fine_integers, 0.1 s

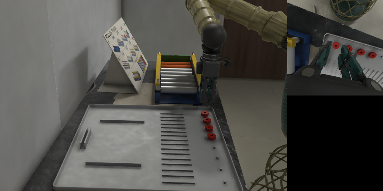R 466 -84 850, 1 -1 -100, 7 100 -1, 30. Base. Camera 720 989 1335, -1 -91 -41, -100 1 1
46575,-8421,84980,1037,31303,-214,2979,0,0,0

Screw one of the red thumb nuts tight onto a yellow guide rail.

46651,-8070,82855,828,31301,-55,2979,3,0,0
